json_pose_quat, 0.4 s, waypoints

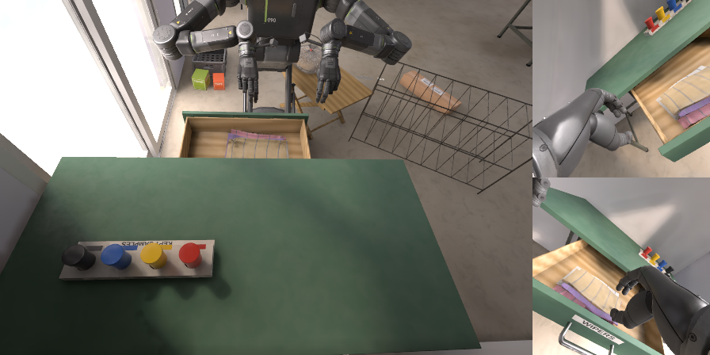R 431 -117 884, 28 3 -96, 96 5 28, 36, tips 15 22 124, 23 73 125, 6 72 125, -10 40 66, -22 39 60. L 458 135 914, 21 -3 -98, -97 8 -21, 36, tips 15 -21 125, 24 -72 125, 6 -72 125, -10 -40 66, -21 -39 60. Base. Camera 1235 -126 1529, -55 7 -83, 3 100 6
{"right": {"position": [0.431, -0.117, 0.884], "rotation": [0.091, 0.682, 0.718, 0.108], "gripper": 0.036, "thumb": [0.015, 0.022, 0.124], "index": [0.023, 0.073, 0.125], "middle": [0.006, 0.072, 0.125], "ring": [-0.010, 0.040, 0.066], "little": [-0.022, 0.039, 0.060]}, "left": {"position": [0.458, 0.135, 0.914], "rotation": [0.066, -0.674, 0.731, -0.083], "gripper": 0.036, "thumb": [0.015, -0.021, 0.125], "index": [0.024, -0.072, 0.125], "middle": [0.006, -0.072, 0.125], "ring": [-0.010, -0.040, 0.066], "little": [-0.021, -0.039, 0.060]}, "base": [0.000, 0.000, 0.000]}

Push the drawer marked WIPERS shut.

{"right": {"position": [0.437, -0.118, 0.880], "rotation": [0.088, 0.682, 0.718, 0.107], "thumb": [0.015, 0.021, 0.125]}, "left": {"position": [0.465, 0.133, 0.911], "rotation": [0.065, -0.674, 0.731, -0.080], "index": [0.023, -0.073, 0.126], "little": [-0.021, -0.039, 0.059]}, "base": [-0.002, 0.002, 0.000]}
